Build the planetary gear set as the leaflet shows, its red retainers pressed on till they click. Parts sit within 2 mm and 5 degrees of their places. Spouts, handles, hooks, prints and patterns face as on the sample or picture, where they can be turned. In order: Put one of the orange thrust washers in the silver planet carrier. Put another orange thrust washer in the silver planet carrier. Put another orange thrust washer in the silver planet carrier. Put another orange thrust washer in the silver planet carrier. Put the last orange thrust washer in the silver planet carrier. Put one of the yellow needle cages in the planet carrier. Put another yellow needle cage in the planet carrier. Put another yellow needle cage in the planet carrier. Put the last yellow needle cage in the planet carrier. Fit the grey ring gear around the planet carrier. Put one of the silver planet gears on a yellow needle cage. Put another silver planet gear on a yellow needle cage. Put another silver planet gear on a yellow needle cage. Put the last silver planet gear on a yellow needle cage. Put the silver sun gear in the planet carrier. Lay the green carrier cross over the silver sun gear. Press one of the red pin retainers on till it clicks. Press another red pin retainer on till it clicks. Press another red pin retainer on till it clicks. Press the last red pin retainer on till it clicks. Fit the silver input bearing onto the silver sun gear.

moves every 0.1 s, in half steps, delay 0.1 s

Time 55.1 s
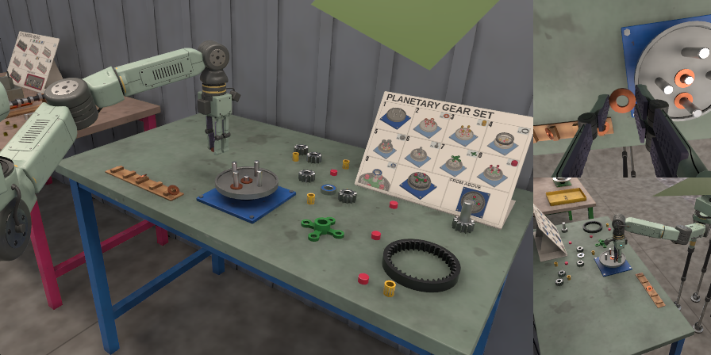C526 R468616540499600500571500429032e393575496

R600492471502506499500
R589500475
R564516481
R536528490502502499500
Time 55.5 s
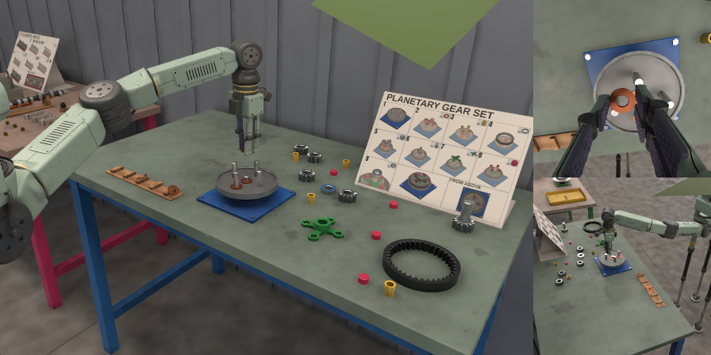C526 R491615533499600500568500427032e416576489

R514524498
R503514500
R500506500
hold
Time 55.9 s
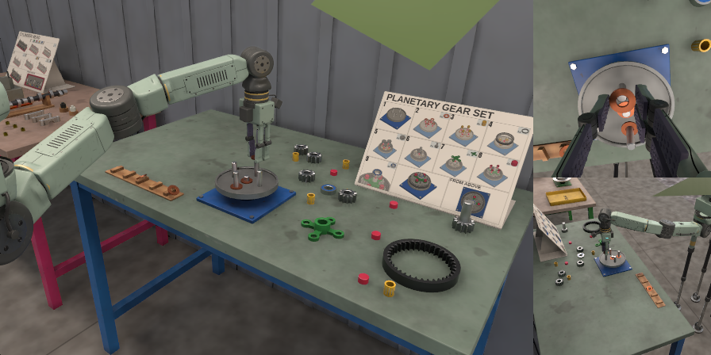C526 R494619533500600500568500427032e417577490

hold
R500502500
R500504500
R500506500
R500508500
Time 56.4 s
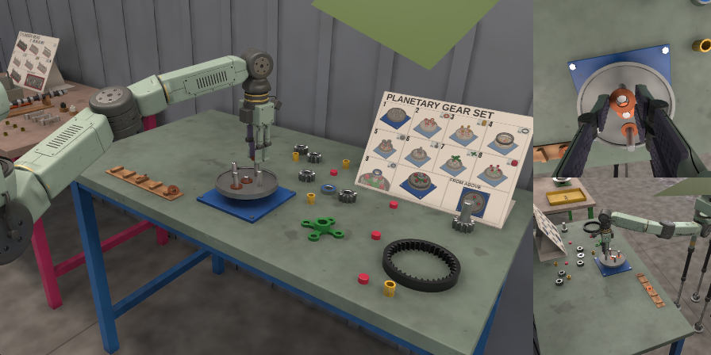C526 R494620533500600500568500427032e416578490

R500510500
R498512501
R498512501
R500512500
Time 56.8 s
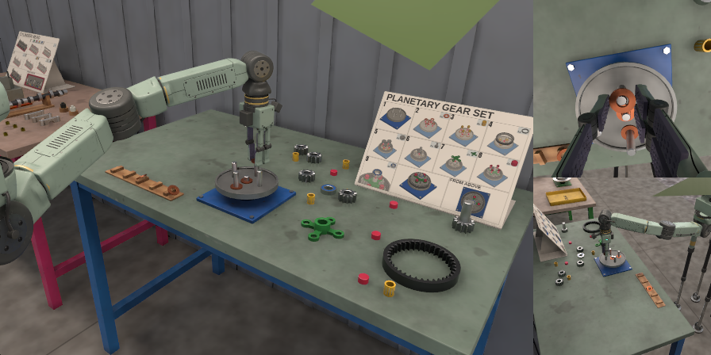C526 R494622533500600500568500427032e416579490

R500512500
R500510500
R500510500
R500510500
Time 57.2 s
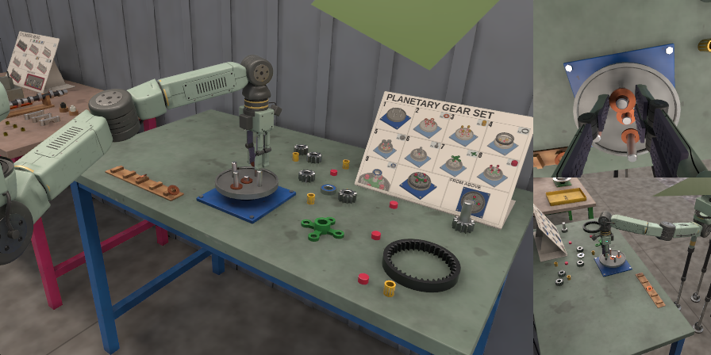C526 R494625533500600500568500427032e415580491

R500512500
R500512500
R500512500
R500510500
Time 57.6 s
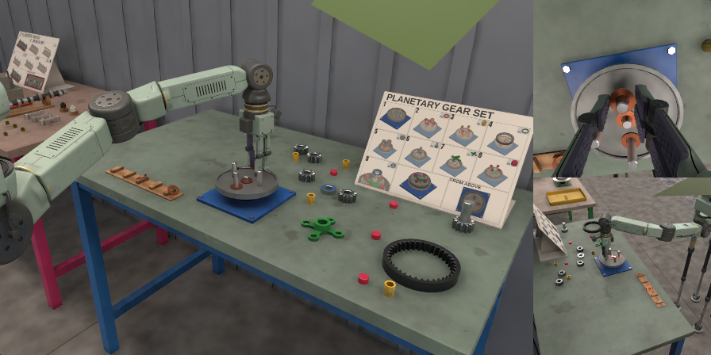C526 R494627533500600500568500427032e415581492

R500510500
R500512500
R500512500
R500510500
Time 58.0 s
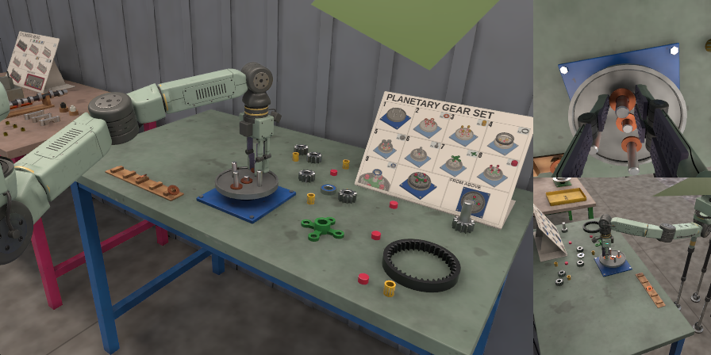C526 R494629533500600500568500427032e414582492

R500510500
R500510500
R500510500
R500506500
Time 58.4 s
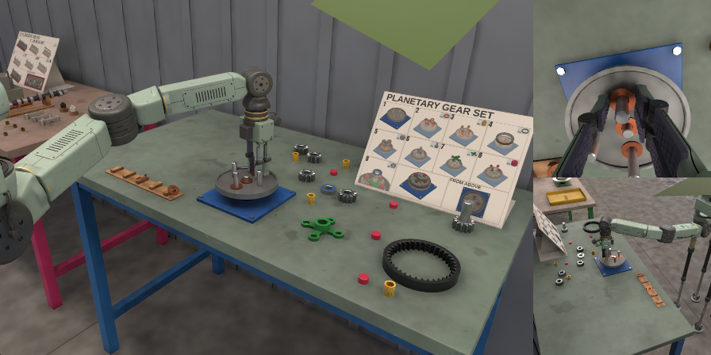C526 R494632533500600500568500427032e414583493

hold
hold
R500502500500500500510
R500502500500500500509
hold
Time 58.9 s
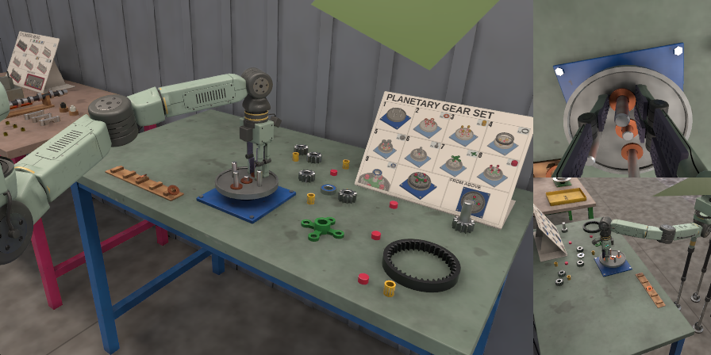C526 R494632533500600500568500427032e413583493

hold
hold
hold
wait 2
R502480499
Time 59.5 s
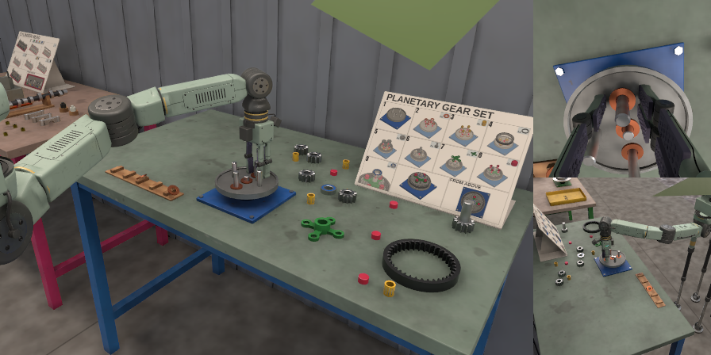C526 R494632533500600500568500427041e413583493

R502458499
R499438498498502501500
R496434498497506503500
R482448497495518507500
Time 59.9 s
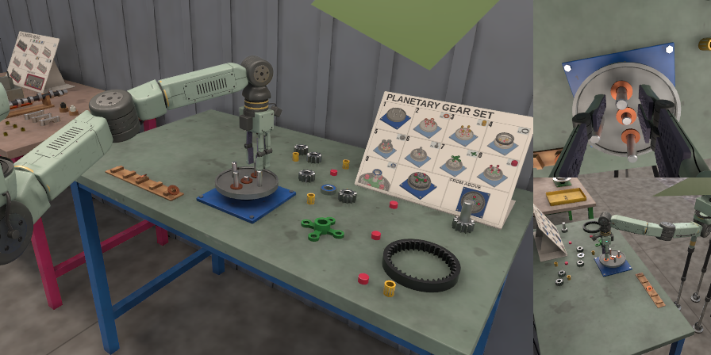C526 R494623532500600499567500426041e415580491

R466466495495528510500
R454484496492534512500
R449498494492536512500
R448508492493536514500
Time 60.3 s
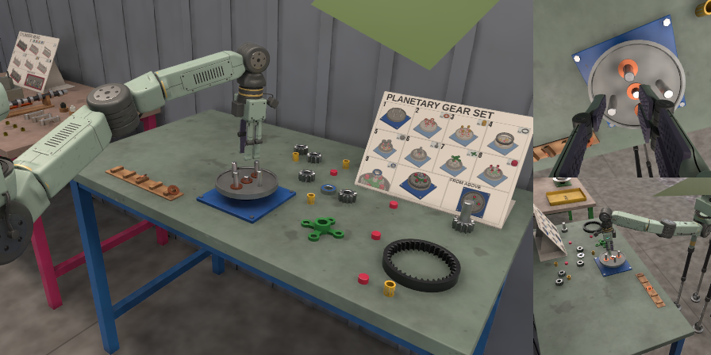C526 R486617532492600496550500414041e415576490

R445512492493534514500
R448514492493534514500
R448516492495534515500
R448516492496536514500
